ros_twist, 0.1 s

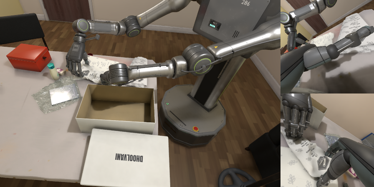R 775 -410 744, 1 7 -100, 77 63 5, 80, tips 15 -13 147, 25 85 150, 5 85 149, -15 85 145, -33 87 130. L 700 -193 733, 3 -6 -100, 26 96 -5, 83, tips 146 -24 50, 25 -124 148, 5 -126 149, -15 -126 144, -32 -83 130. Camera 997 336 1367, -46 -49 -74, -78 62 7

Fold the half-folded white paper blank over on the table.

right_twist: {linear: {x: 0.001, y: 0.004, z: 0.000}, angular: {x: 0.00, y: 0.00, z: 0.00}}
right_gripper: {position: 0.079}
right_thumb: {thumb_x: 0.000, thumb_y: 0.000, thumb_z: 0.000}
right_index: {index_x: 0.000, index_y: 0.000, index_z: 0.000}
right_middle: {middle_x: 0.000, middle_y: 0.000, middle_z: 0.000}
right_ring: {ring_x: 0.000, ring_y: 0.000, ring_z: 0.000}
right_little: {little_x: 0.000, little_y: 0.000, little_z: 0.000}
left_twist: {linear: {x: 0.000, y: 0.000, z: 0.000}, angular: {x: 0.00, y: 0.00, z: 0.00}}
left_gripper: {position: 0.083}
left_thumb: {thumb_x: 0.000, thumb_y: 0.000, thumb_z: 0.000}
left_index: {index_x: 0.000, index_y: 0.000, index_z: 0.000}
left_middle: {middle_x: 0.000, middle_y: 0.000, middle_z: 0.000}
left_ring: {ring_x: 0.000, ring_y: 0.000, ring_z: 0.000}
left_little: {little_x: 0.000, little_y: 0.000, little_z: 0.000}
